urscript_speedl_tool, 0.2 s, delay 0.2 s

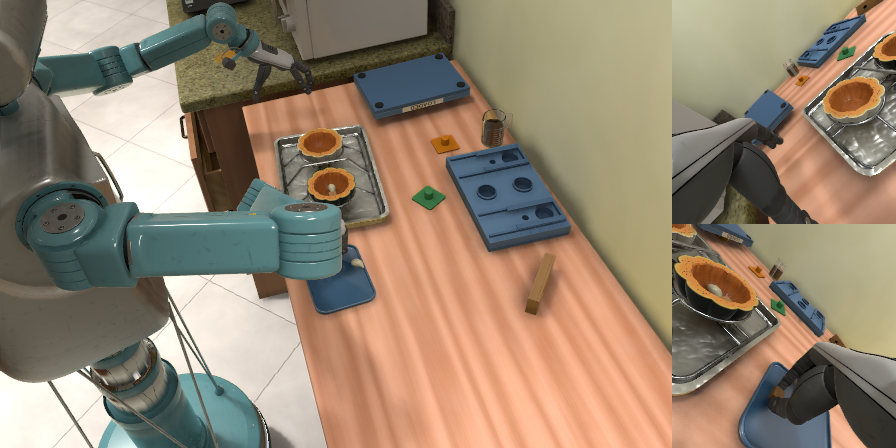R -97 949 811, 1 100 -1, 98 -1 22, 3, tips 15 35 124, 15 61 125, 7 44 67. L -205 868 1264, 0 100 0, -98 0 -18, 96, tips 15 17 120, 21 -107 124, 4 -111 123. Base. Camera 969, -6 72 69, 100 9 0

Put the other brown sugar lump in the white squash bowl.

speedl(in_tool([0.003, 0.001, -0.120, 0.00, 0.00, 0.00]), a=5) # right
rq_move(254) # right
set_thumb([0.000, 0.000, 0.000]) # right
set_index([0.000, 0.000, 0.000]) # right
set_middle([0.000, 0.000, -0.012]) # right
speedl(in_tool([0.000, 0.000, 0.000, 0.00, 0.00, 0.00]), a=5) # left
rq_move(0) # left
set_thumb([0.000, 0.000, 0.000]) # left
set_index([0.000, 0.000, 0.000]) # left
set_middle([0.000, 0.000, 0.000]) # left
set_base([0.000, 0.000, 0.00])
